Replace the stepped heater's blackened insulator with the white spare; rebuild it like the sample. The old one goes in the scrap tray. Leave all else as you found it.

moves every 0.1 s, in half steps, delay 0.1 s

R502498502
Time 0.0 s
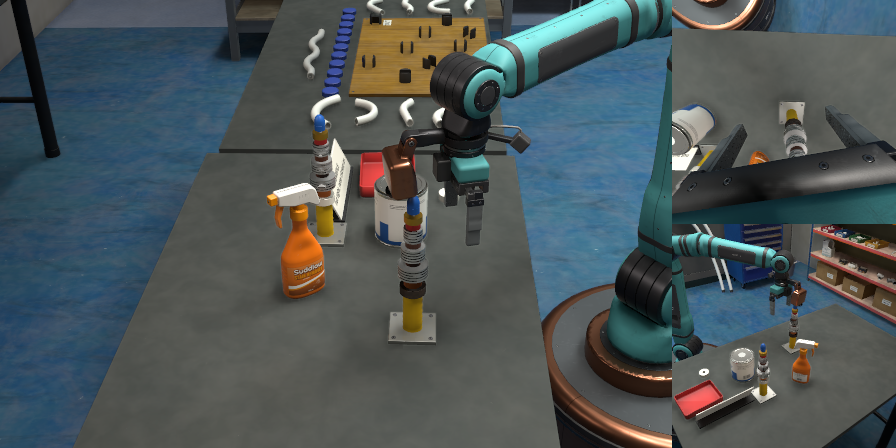C532 R538693559500600500517500402110

R502488502
R502472500
R502454500
R502442498500504500460
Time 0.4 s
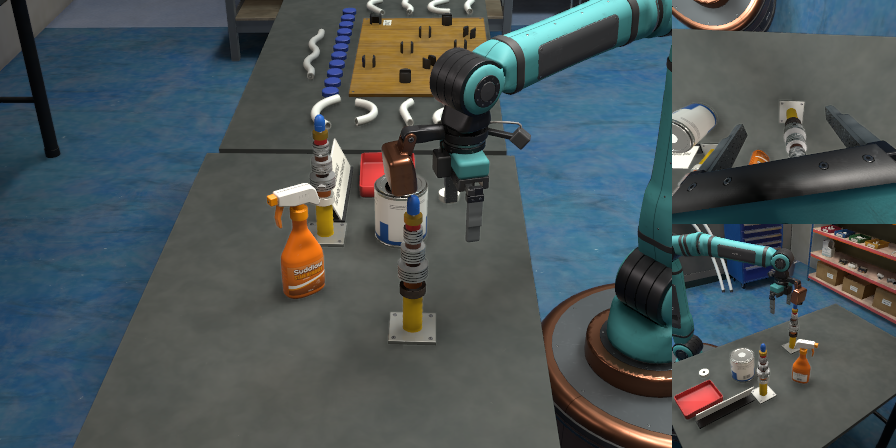C532 R538690559500600500517500402110

R503436492500510500460
R505432481500520500466
R502428474500528500500
R497426473500532500500
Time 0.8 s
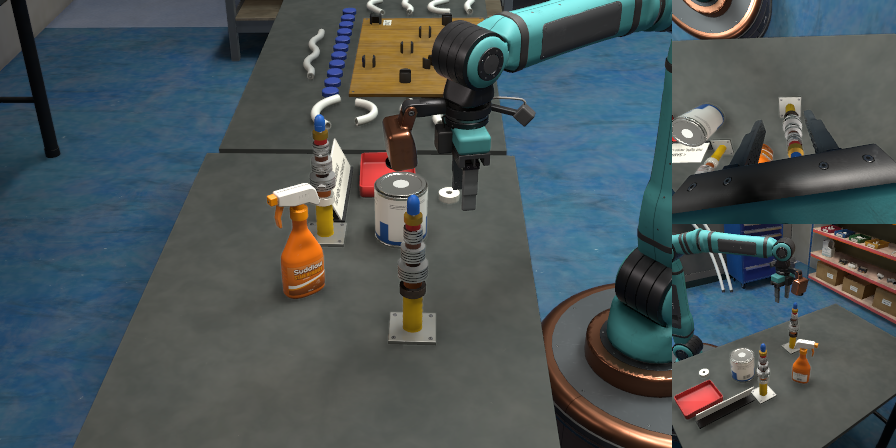C532 R538679556500600500509500400055

R491436479500528500500
R486450486500522500500
R490468492
R494484498
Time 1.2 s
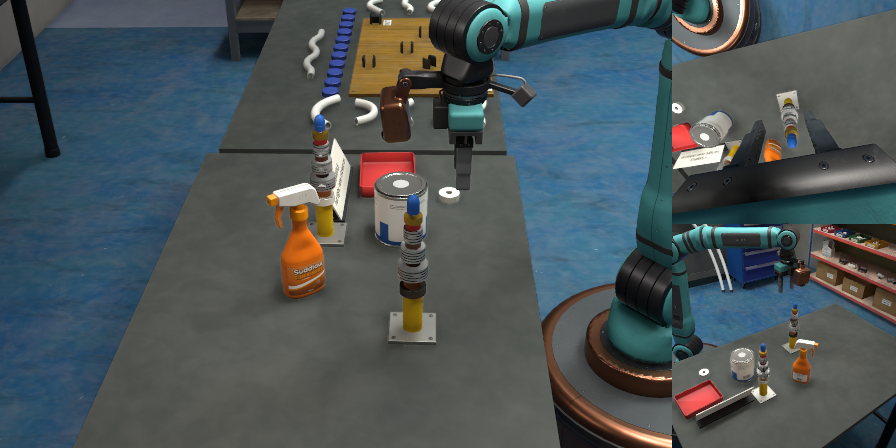C532 R536668552500600500492500400055

hold
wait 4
R504496504
hold
hold
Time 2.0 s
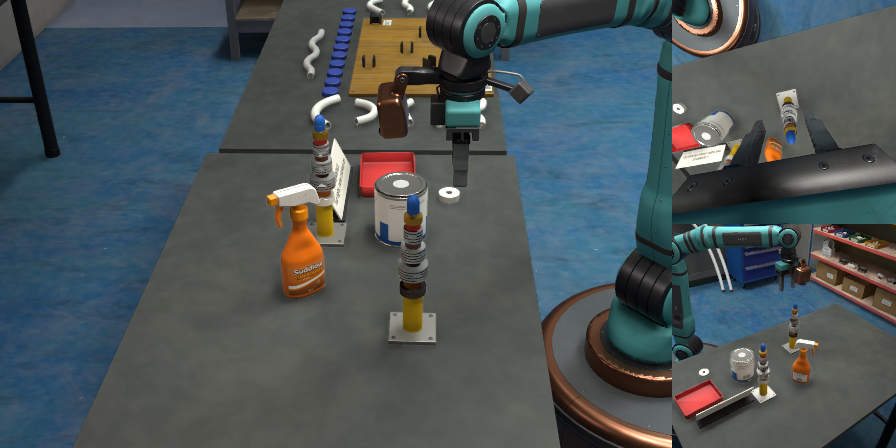C532 R536667552500600500492500400055

R502496504
hold
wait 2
E492499
E471498
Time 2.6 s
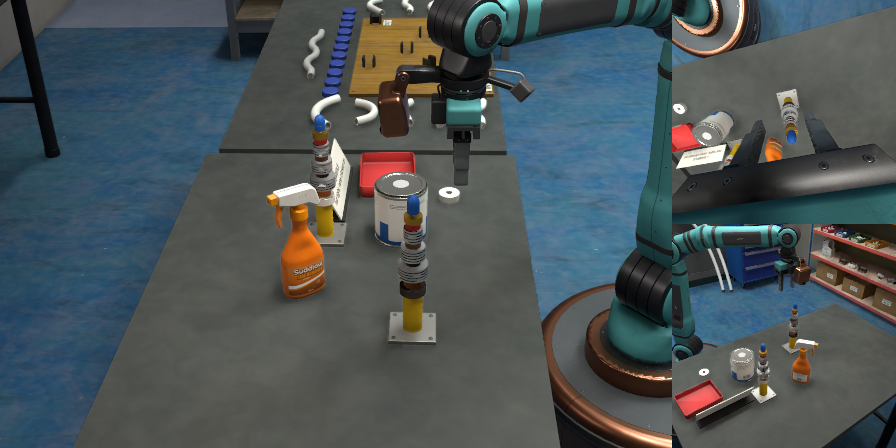C532 R536667552500600500492500400055

E441495
E408492
E379490
E358488
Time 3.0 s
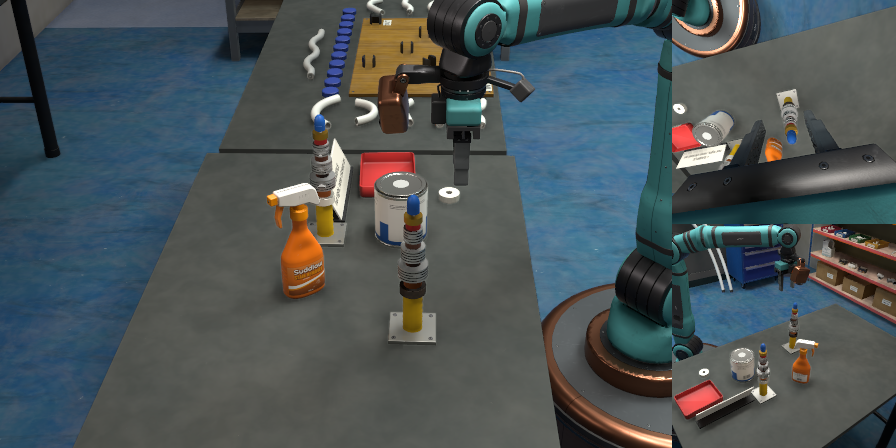C532 R536667552500600500492500400055

E346487
E345487
E355488
E375490
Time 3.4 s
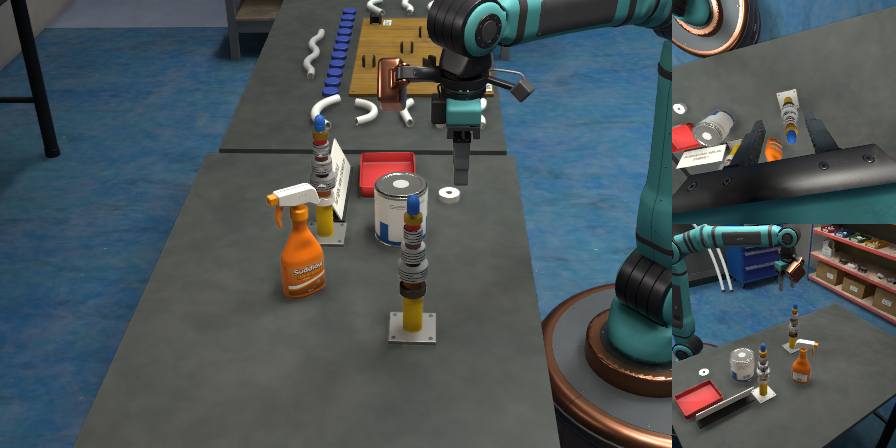C532 R536667552500600500492500400055

E403492
E438495
hold
hold
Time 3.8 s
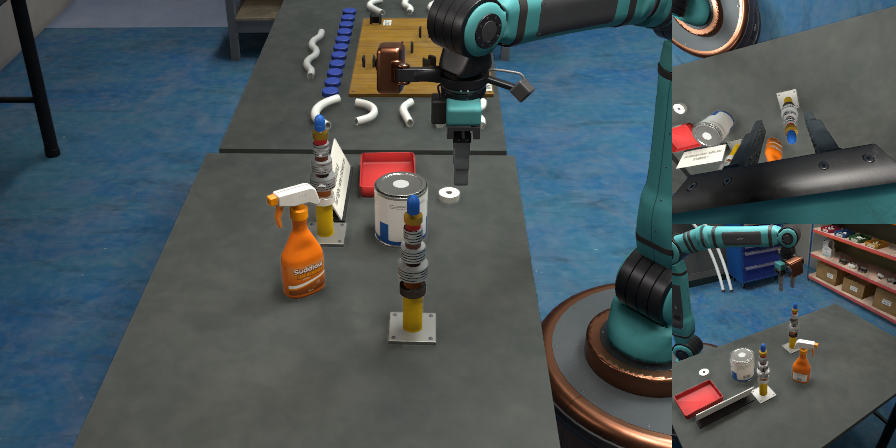C532 R536667552500600500492500400055

hold
hold
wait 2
R486496505498506500500
R469496509498514500500
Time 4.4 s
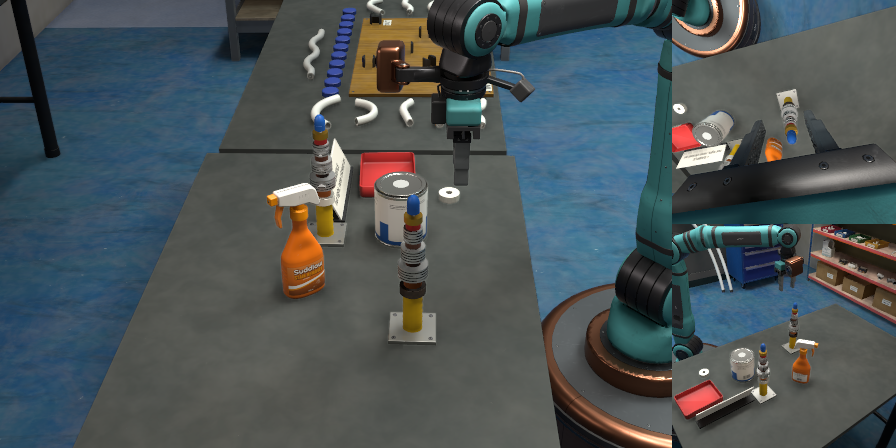C532 R536667552500600500492500400055

R445500511500526500500
R431506510500536500500
R430522507500538500500
R438538505500534500500
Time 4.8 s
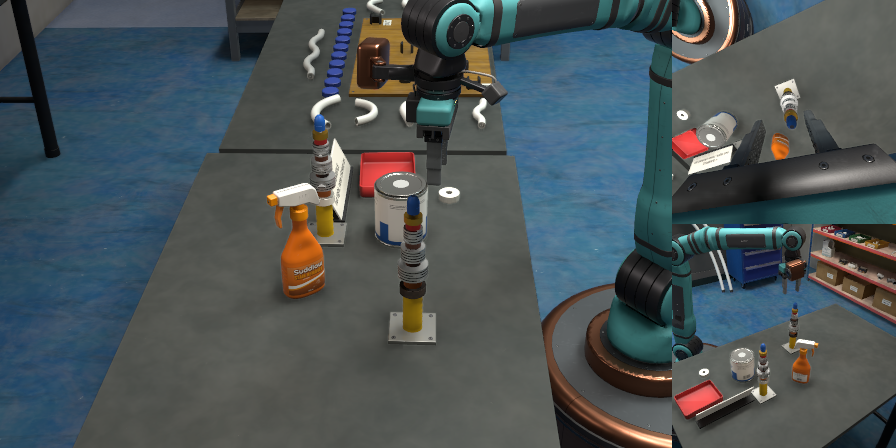C532 R526668554500600500475500403055

R462554504501524502500
R480564502501514502500
R497560503
R502552504500502500500
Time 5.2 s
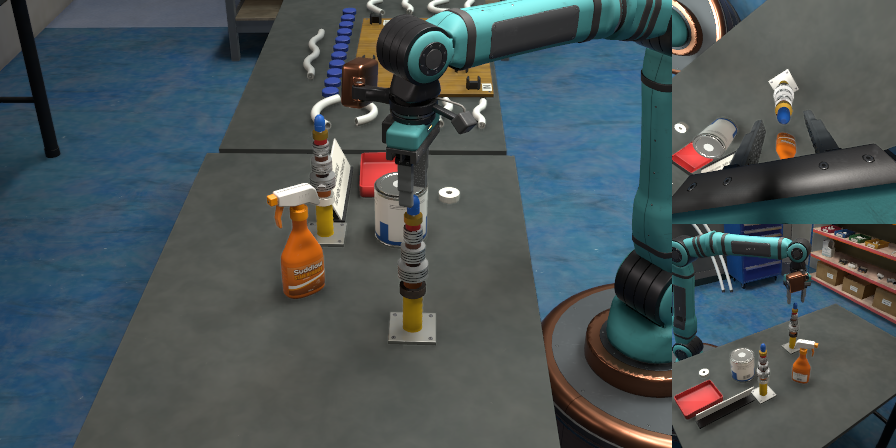C532 R519678554500600500461500408055

R502532504
hold
hold
hold
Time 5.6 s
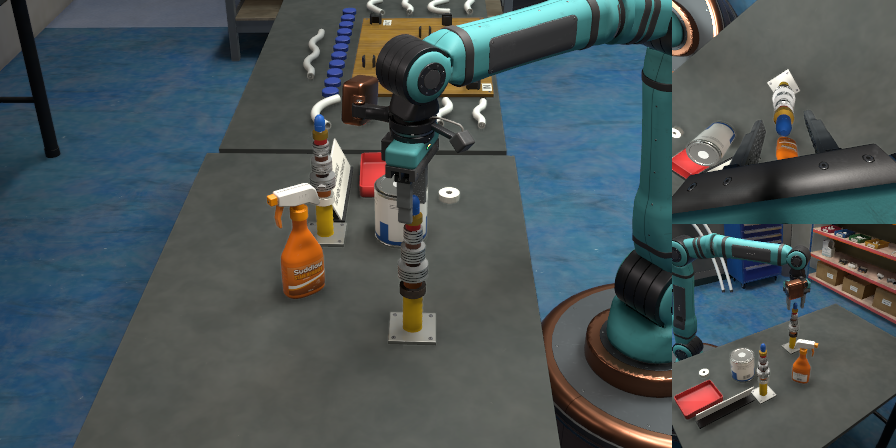C532 R518684554500600500461500408055

R503496501
R504494500500500500460
R503494501500500500460
R503496501500500500460
R501498502500500500477
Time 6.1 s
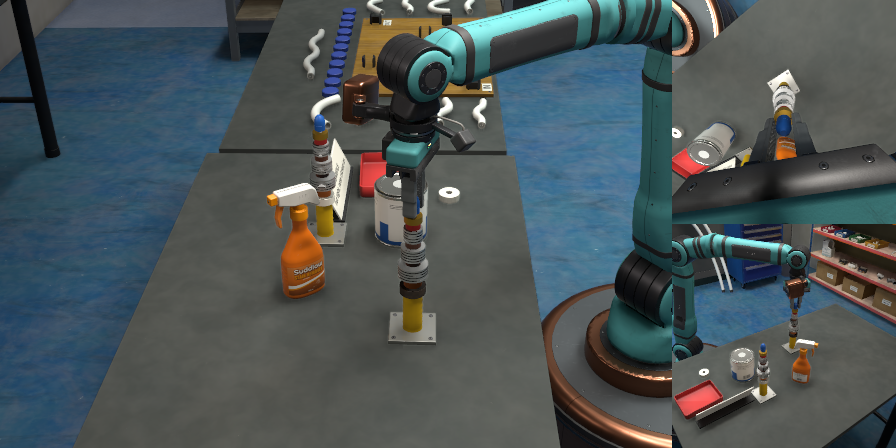C532 R519683554500600500461500408019

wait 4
R501486502
R501476502
R501462502
R503450501
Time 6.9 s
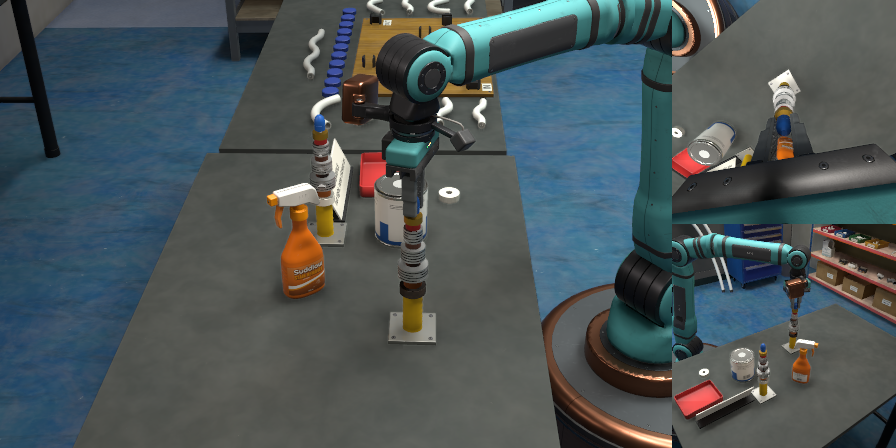C532 R519682554500600500461500408018

R503460501
R508470503
R523486508
R542510512
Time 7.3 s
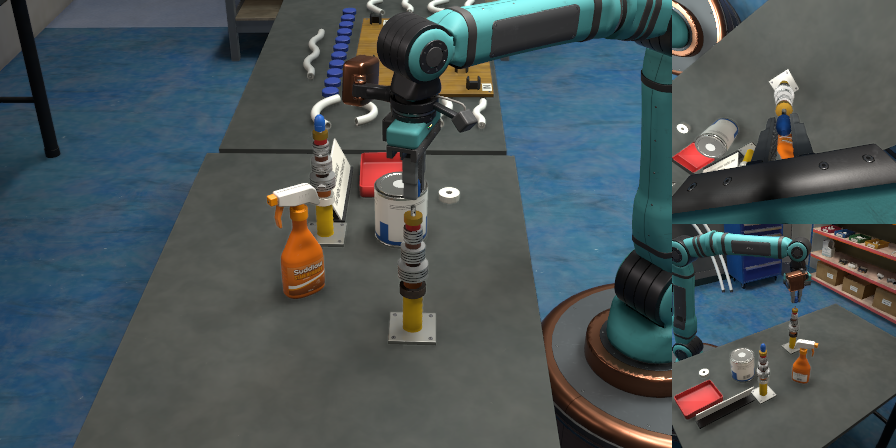C532 R519675554500600500461500408018

R563536516500506500500
R576558520500516500500
R576578524500526500500
R566592526498530501500
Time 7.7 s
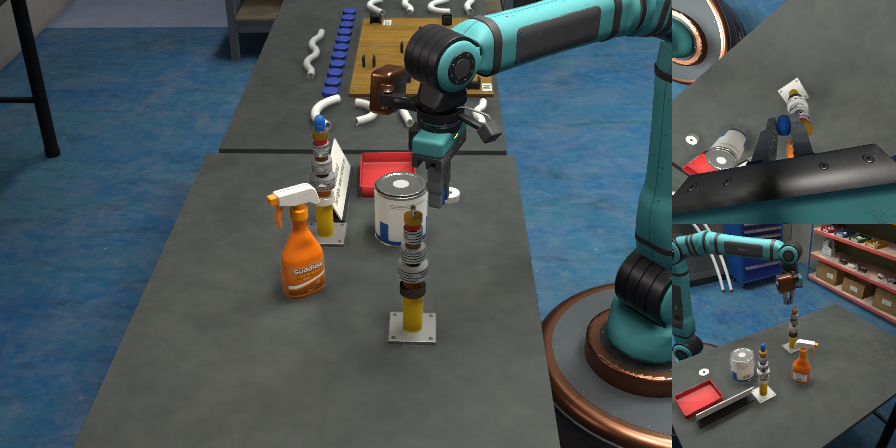C532 R530683557500600500455500411018

R550604525500534500500
R541610524500536500500
R536612524500536500500
R535610526500536500500
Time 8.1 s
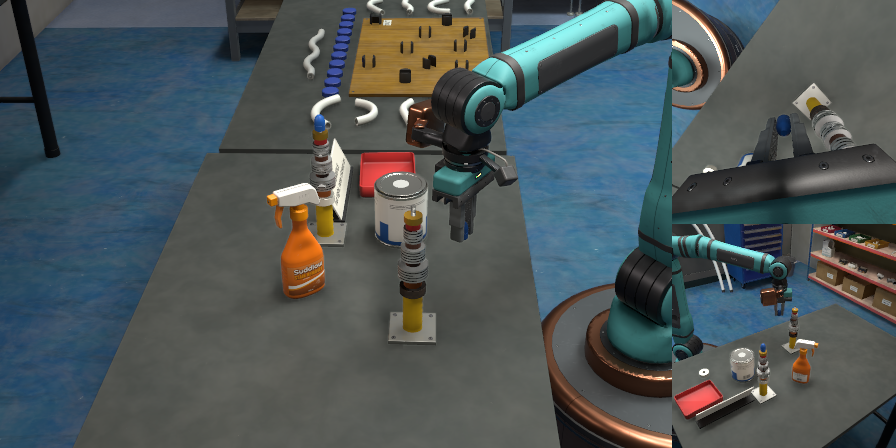C532 R539703561500600500437500423018

R539608527500536500500
R543606525500534500500
R545606522500528500500
R539604519500522500500
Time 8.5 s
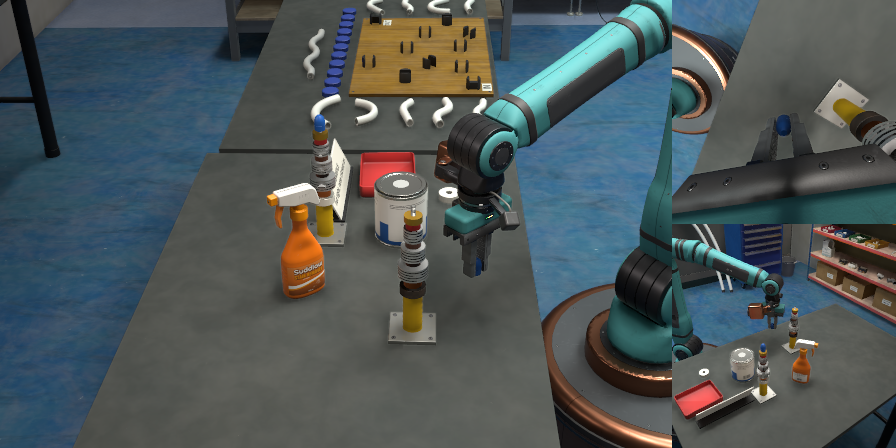C532 R547723565500600500421500439018

R526588512
R513570506
R505544503
R502526501
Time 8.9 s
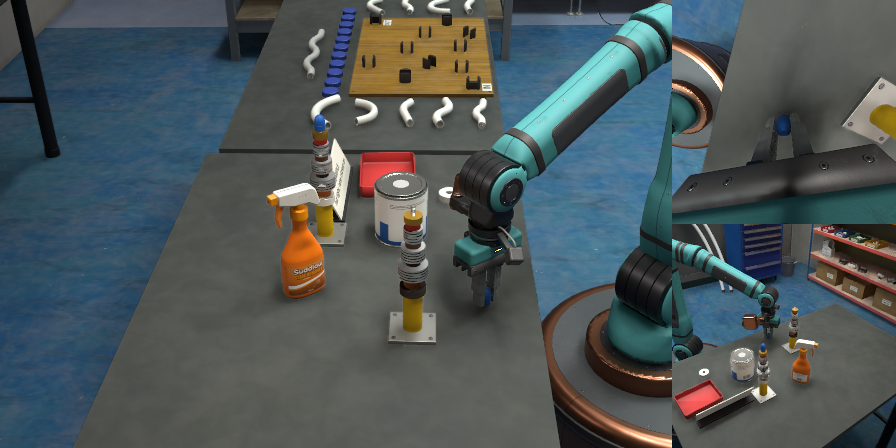C532 R551739567500600500417500445018

R502510501
hold
hold
R502500501500500500530
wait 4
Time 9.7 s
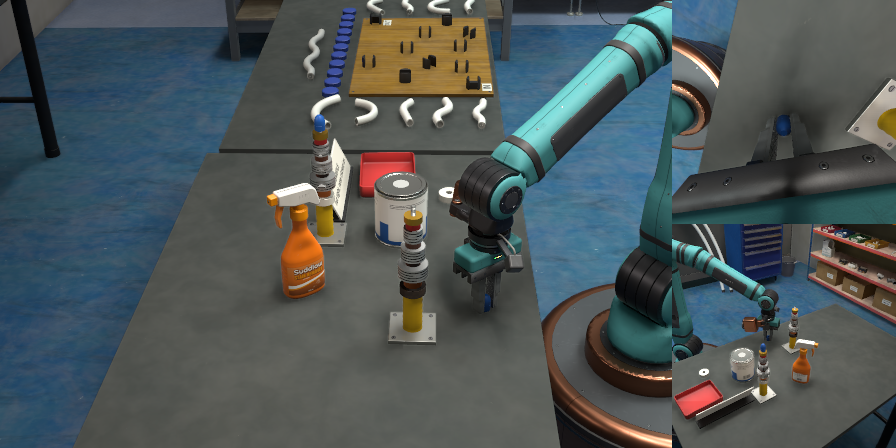C532 R551741567500600500417500445018

hold
hold
hold
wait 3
R502482501
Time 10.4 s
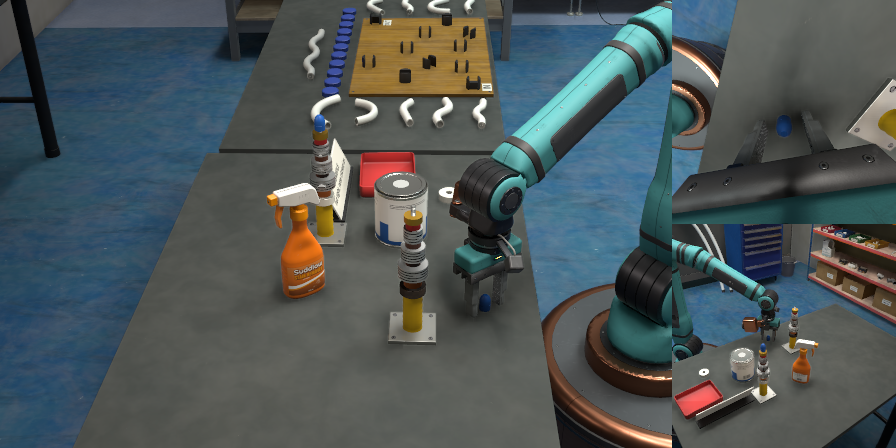C532 R551742567500600500417500445048

R502462501
R498432499500502500500
R492410497500504500500
R478396493500512500500
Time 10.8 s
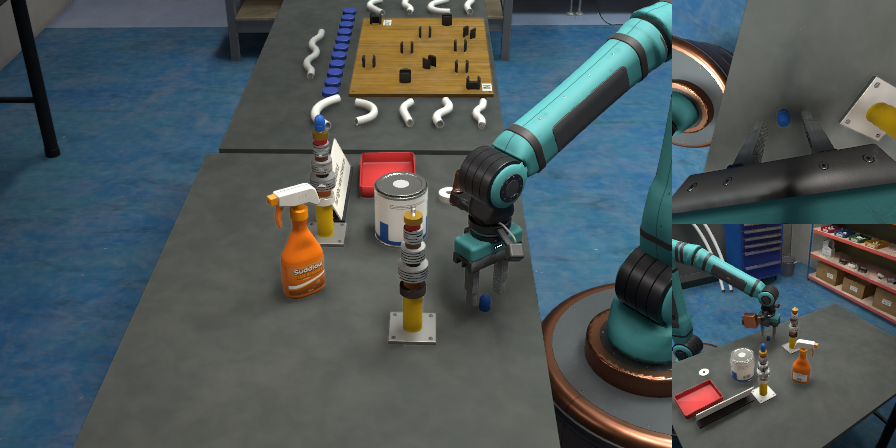C532 R550734567500600500416500445048

R465392492500522500500
R451394496500530500500
R443396503500536500500
R438398512500540500500
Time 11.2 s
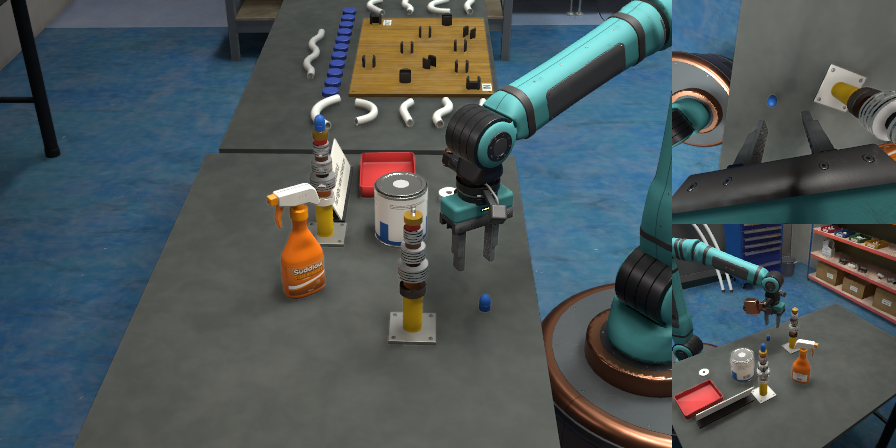C532 R543715566500600500410500457048

R435400514500542500500
R435400509500540500500
R435400501500538500500
R437404481500534500500
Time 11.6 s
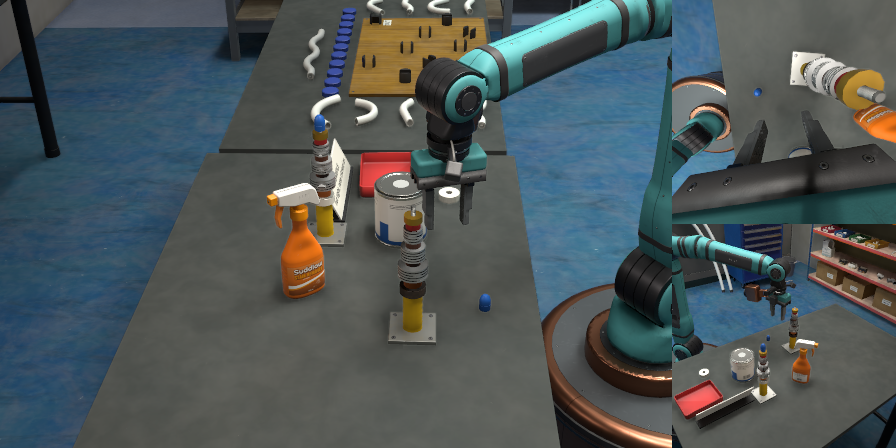C532 R532696567500600500402500482048

R441412463500530500500
R451432445500520500500
R461456438500514500500
R476490450
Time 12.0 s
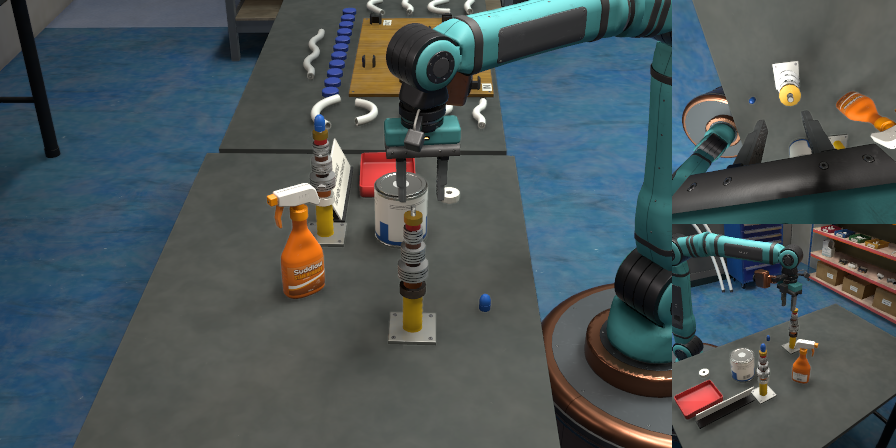C532 R521682560500600500400500498048

R485518466
R495536486
R500538496
R502526502
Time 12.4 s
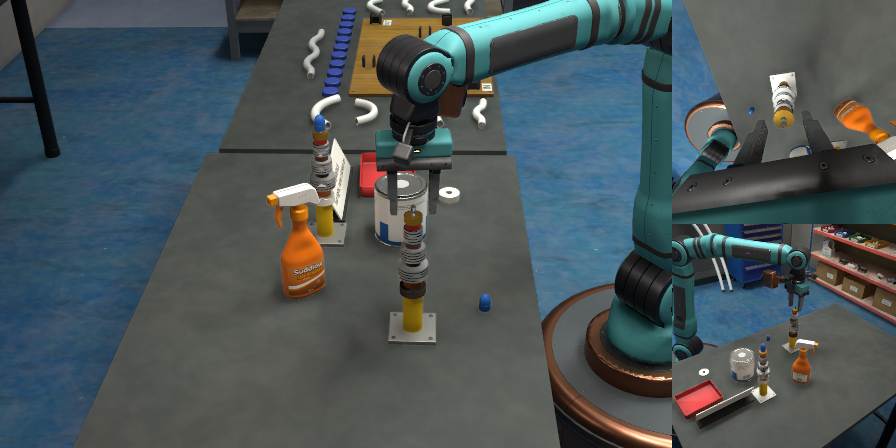C532 R519685554500600501400500501048

R502510502
hold
hold
R502498502500504500491
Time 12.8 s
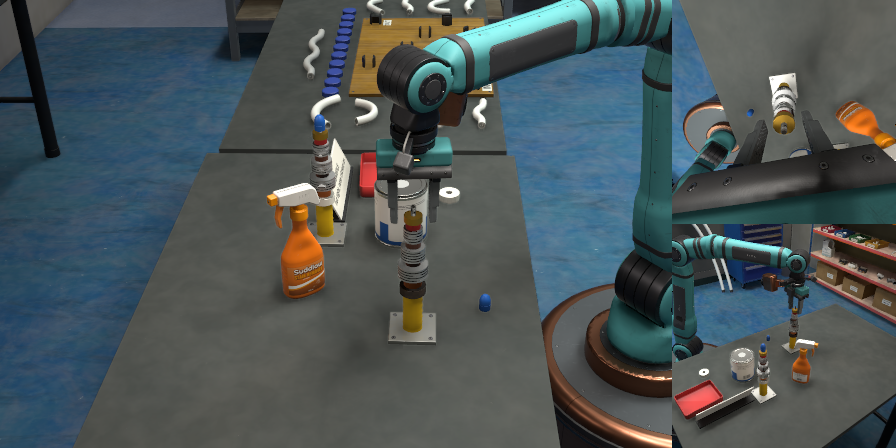C532 R519688554500600500400500501048

R502498502500512500500
R502498502500536500500
R500498502500558500500
R500498502500574500500
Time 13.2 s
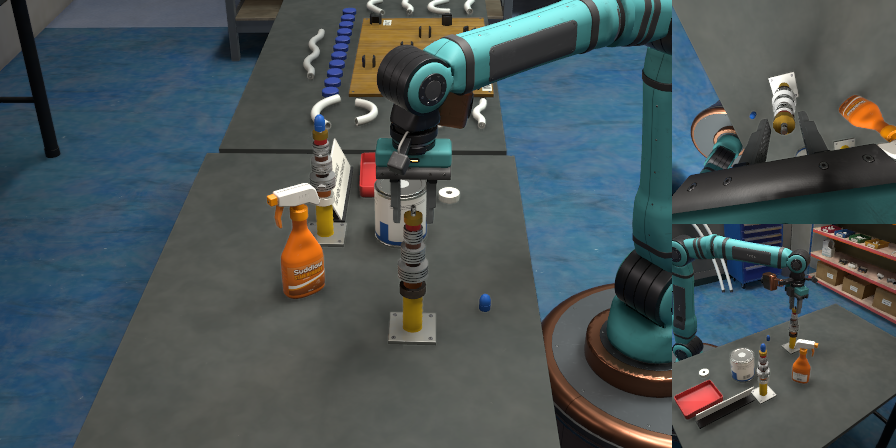C532 R519688554500600500401500514039

R500498502500576500500
R503498503498570501500
R504496503498560501461
R502496503500540500500
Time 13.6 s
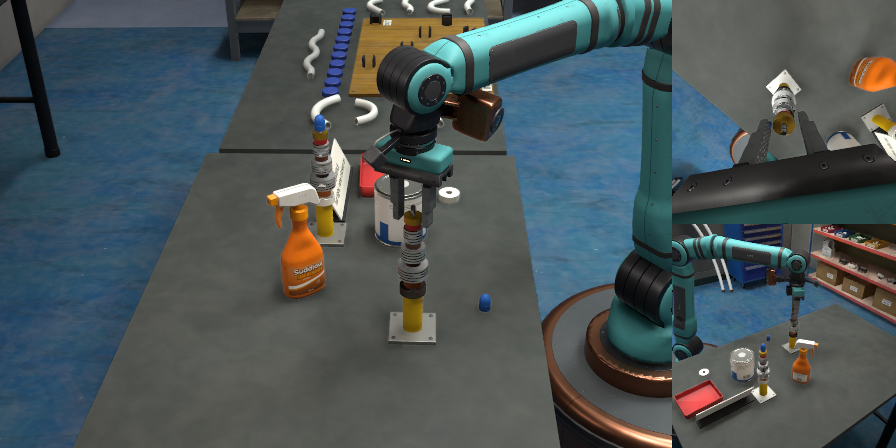C532 R519688554500600500418500557037

R501496502500512500500
R501496502500460500500
R501496501500412500500
R501496502500382500500
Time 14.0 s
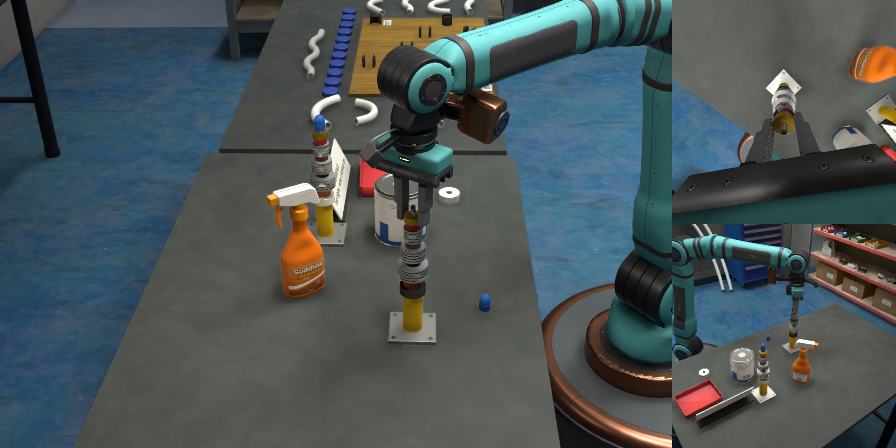C532 R519688554500600500416500555028

R501496502500374500500
R501496502500372500500
R502496502500370500500
R502496502500370500500
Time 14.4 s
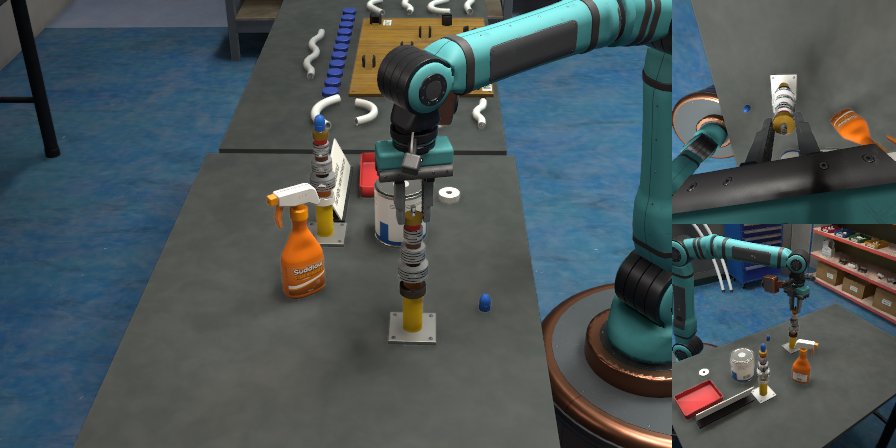C532 R519688554500600500402500478028

R501496503500372500500
R502494501500372500500
R501494501500372500500
R501494502500372500500
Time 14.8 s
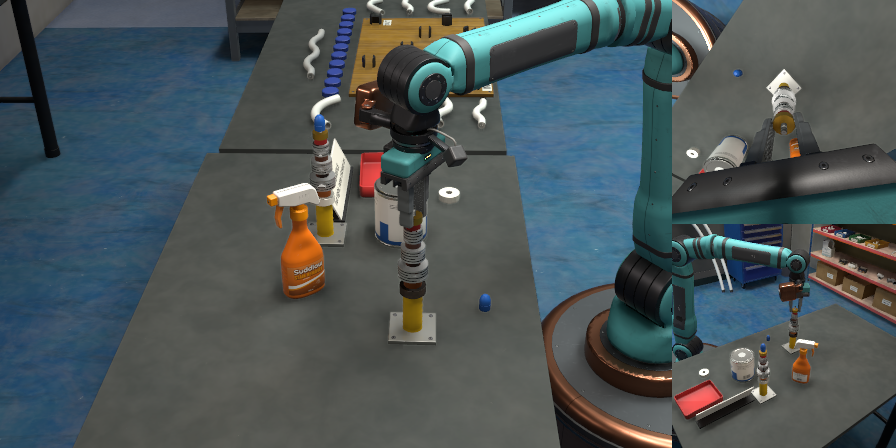C532 R519688554500600500450500413028

R501494502500372500500
R502494502500370500500
R502494502500370500500
R502494502500372500500
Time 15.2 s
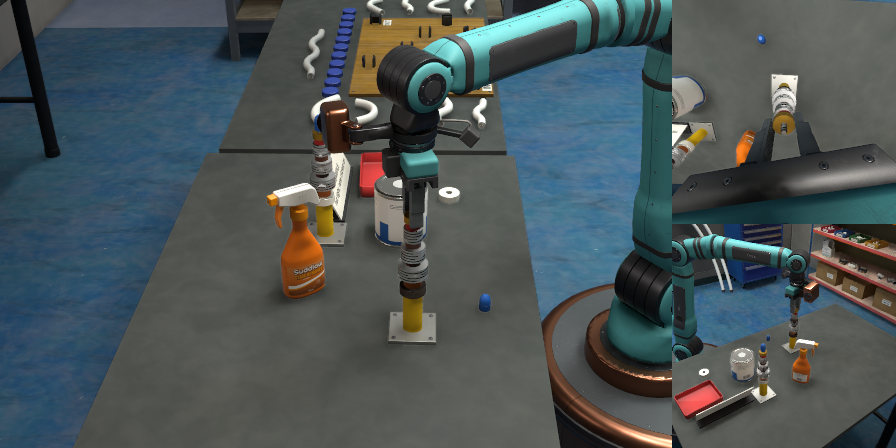C532 R519688554500600500530500404028

R501494503500372500500
R502494501498372499500
R501494501499372499500
R501494502499372498500
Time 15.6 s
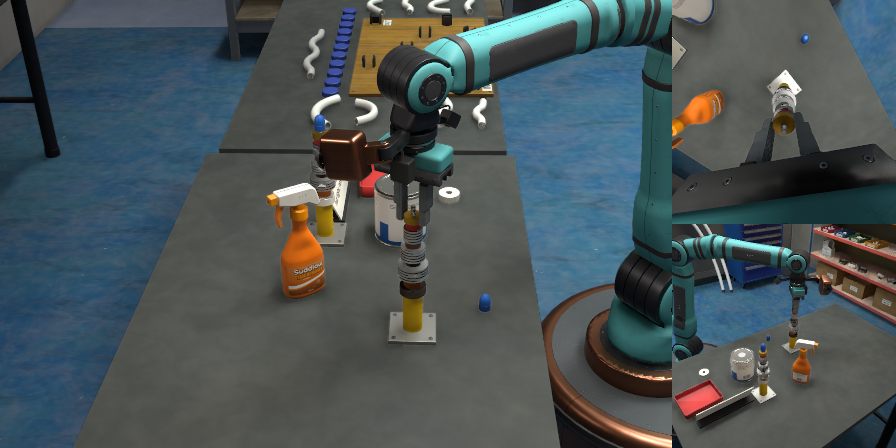C532 R519688554500600500590500456028

R501494502499370498500
R502494502498370500500
R502494502498372500500
R501492503499372497500
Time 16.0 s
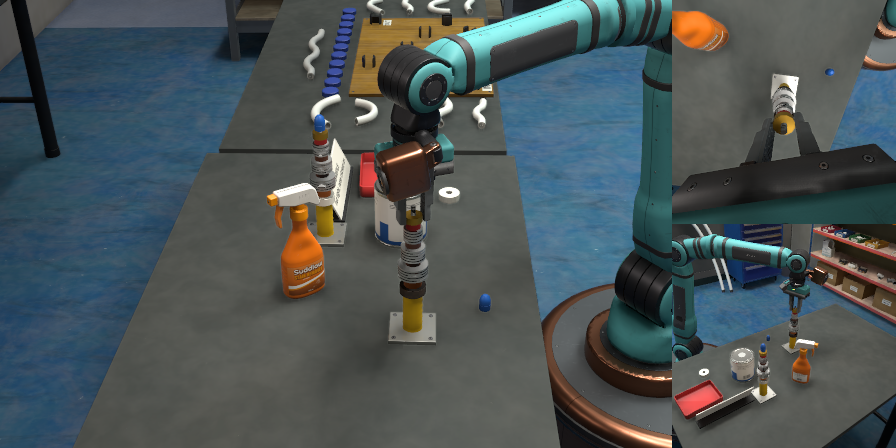C532 R519688554500600500593500537028

R501492503501372498500
R500492503500370500500
R501492502500372500500
R501492502500372500500
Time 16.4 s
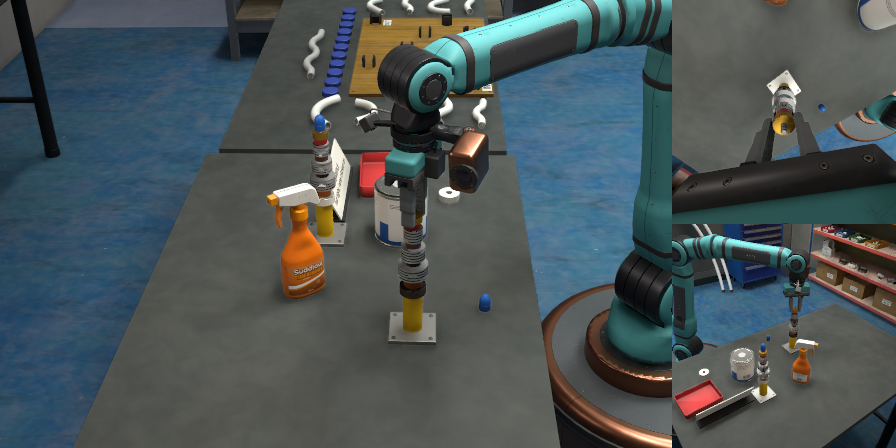C532 R519688554500600500536500593028

R501492502500378500500
R502492502500416500500
R502492502500460500500
hold
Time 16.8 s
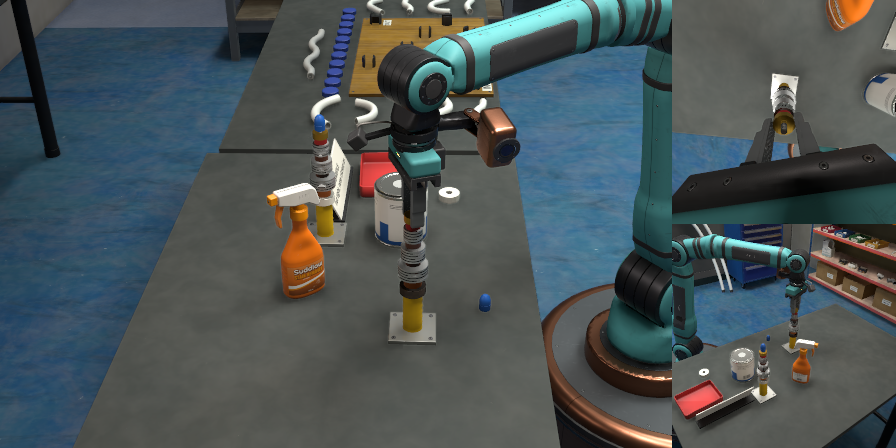C532 R519688554500600500472500596028

hold
hold
R501492503500506500512
R501492503500520500500
R501492503500558500500
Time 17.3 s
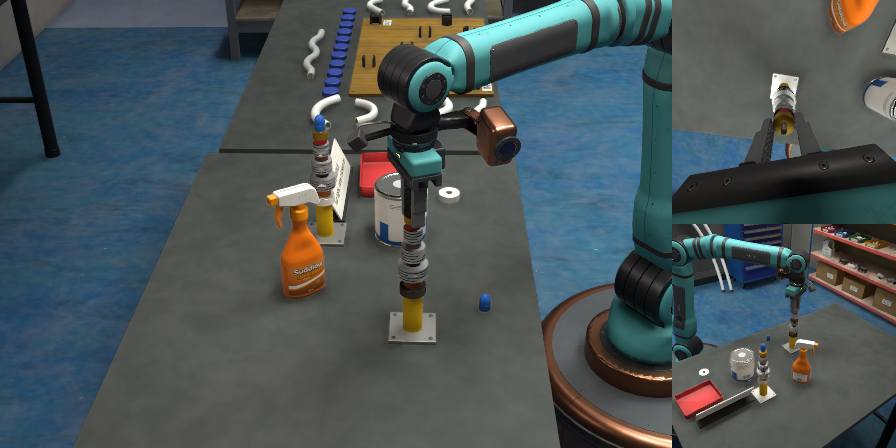C532 R519687554500600500472500596039

R501498502500596500500
R502500502500622500500
R502500502500630500500
R502498502500632500500
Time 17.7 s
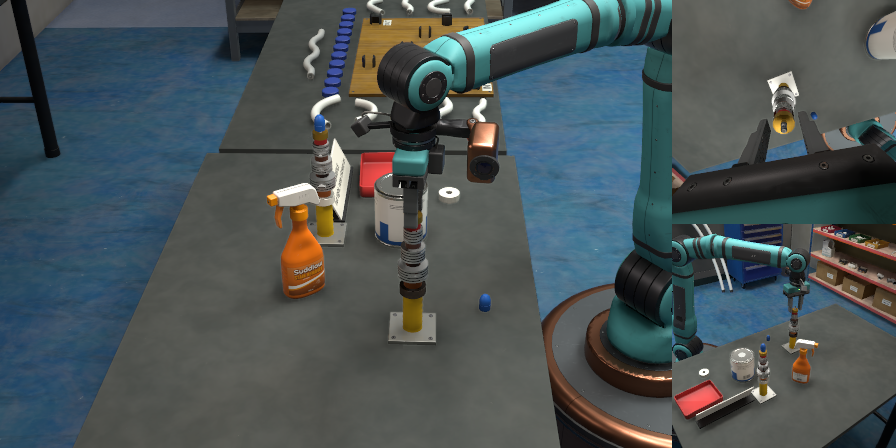C532 R519687554500600501531500595040

R501498502498632501500
R501498502498632501500
R501498501499630501500
R502498501500630500500
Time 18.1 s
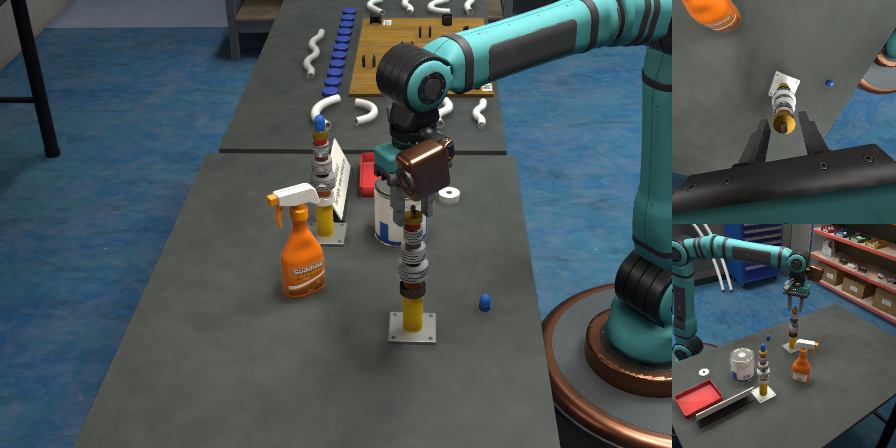C532 R519687554500600500592499540040

R501498503500630500500
R502498504500632502500
R502496504500632502500
R503496501501630502500
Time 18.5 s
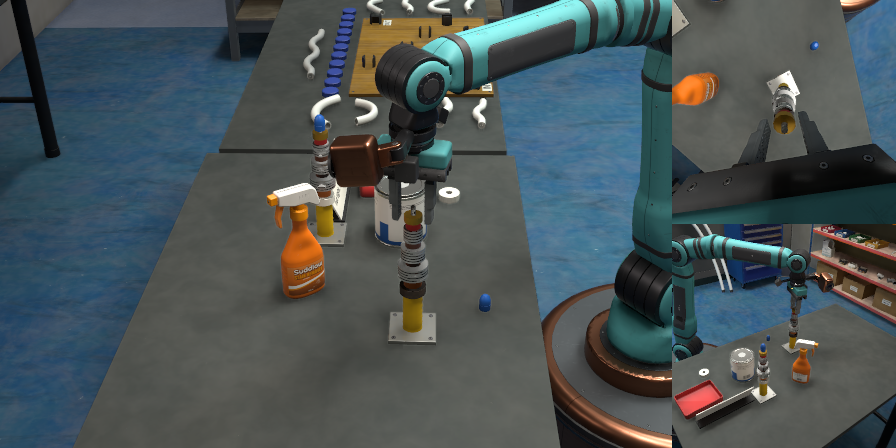C532 R519687554501600500591499458040

R501498502500630500500
R501498501500630500500
R503498502502632501500
R503498503502630501500
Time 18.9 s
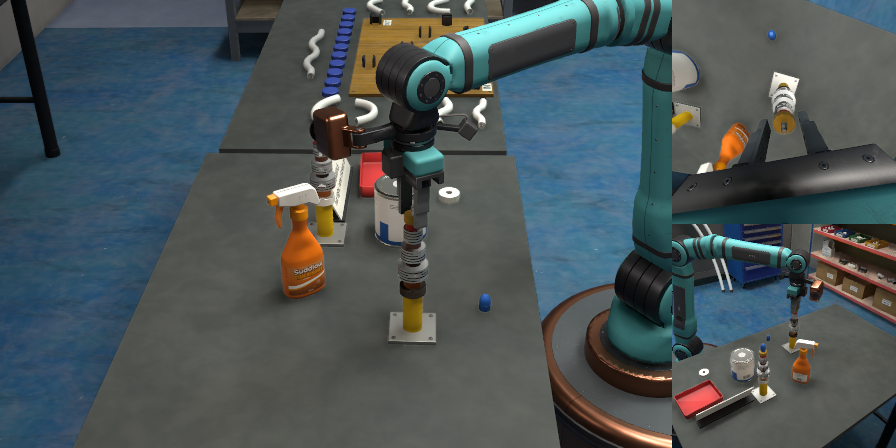C532 R519687554500600499530499405040

R502498502502630500500
R500498502500630500500
R502498502500632500500
R503498501500632500500
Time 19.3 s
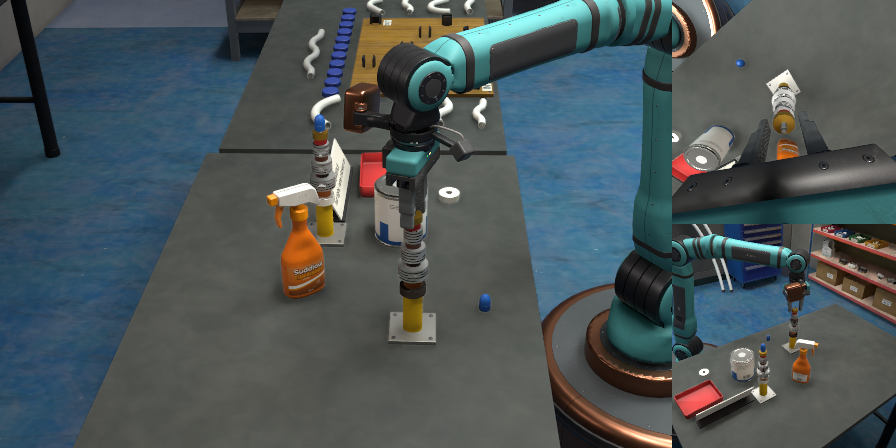C532 R519687554500600500450499414040

R501498502500630500500
R502498501501630498500
R501498503501630498500
R501498503501632498500
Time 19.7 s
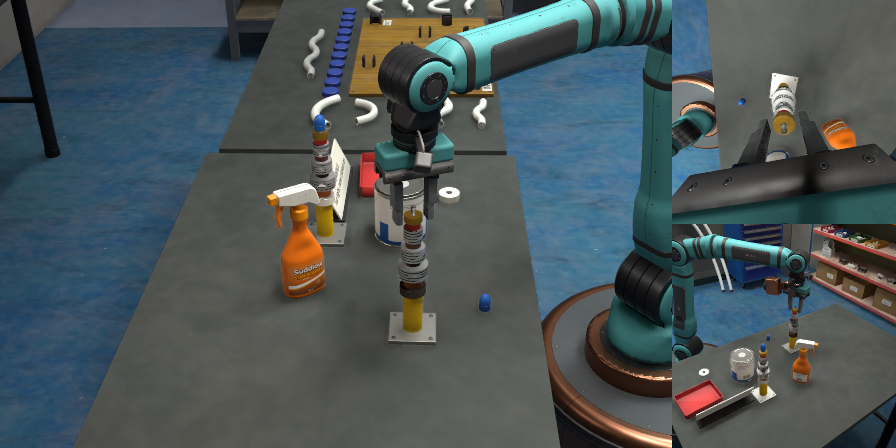C532 R519687554499600500402500479040

R502498502500628500500
R502498502500612500500
R503498501498588501460
R502498503497554499500
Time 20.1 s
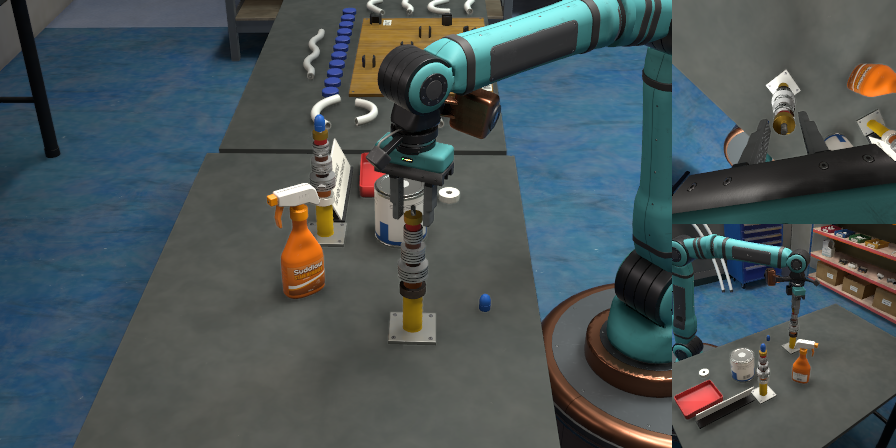C532 R519688554500600501415499553039

R502496503499520498500
R503496503499462498500
R503496503500412500500
R502496503500380500500
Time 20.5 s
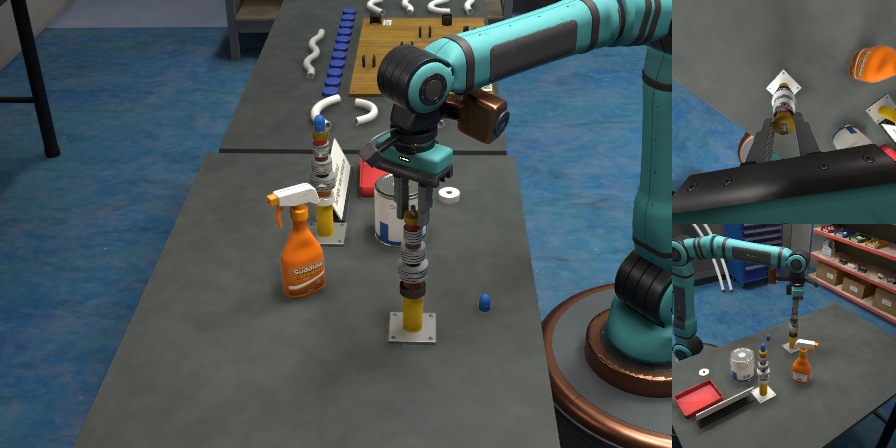C532 R519688554500600500417500555028

R502496504500372500500
R501496504500372500500
R502496504500372500500
R502496502500372500500
